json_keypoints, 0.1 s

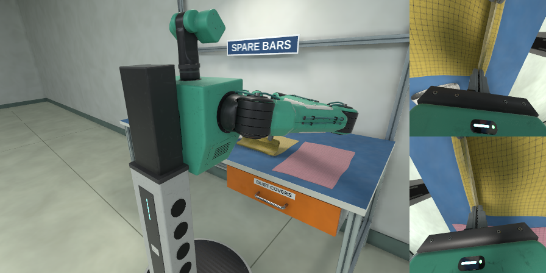R 549 -66 873, -31 2 -95, 95 -6 -31, 2. L 561 74 872, -32 2 -95, -95 5 32, 2. Base. Camera -492 -593 1332, 67 65 -36, 69 -73 -5
{"right": {"points": [586.2, -69.1, 987.3, 538.5, -65.7, 876.7, 559.6, -67.0, 869.8]}, "left": {"points": [598.7, 71.9, 986.1, 550.3, 74.5, 875.8, 571.3, 73.4, 868.8]}, "base": [0.0, 0.0, 0.000]}

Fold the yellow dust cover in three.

{"right": {"points": [609.9, -71.1, 971.4, 558.3, -67.8, 862.6, 577.0, -69.0, 855.5]}, "left": {"points": [622.3, 69.7, 971.2, 570.1, 73.2, 862.7, 588.7, 72.3, 855.5]}, "base": [0.0, -0.1, 0.000]}
